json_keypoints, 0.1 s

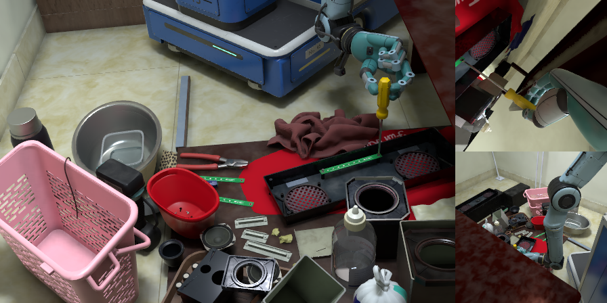R 379 596 226, 85 53 1, -53 85 -4, 16, tips 19 39 148, 28 74 149, 8 73 149, -12 52 66, -26 49 61. Camera 1322 1165 1002, -50 -58 -65, -70 71 -10
{"arm": {"points": [277.4, 532.3, 225.1, 388.6, 580.9, 226.7, 369.2, 611.7, 225.4], "thumb": [18.9, 39.3, 147.6], "index": [28.3, 73.8, 149.4], "middle": [8.1, 73.3, 148.8], "ring": [-11.9, 51.5, 66.3], "little": [-26.2, 49.4, 61.0]}}

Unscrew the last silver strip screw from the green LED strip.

{"arm": {"points": [265.9, 551.5, 225.4, 380.9, 587.4, 226.7, 372.7, 607.3, 225.9], "thumb": [23.9, 70.3, 134.7], "index": [25.8, 56.9, 143.3], "middle": [7.1, 58.4, 141.3], "ring": [-12.1, 51.8, 66.0], "little": [-25.3, 48.6, 61.7]}}
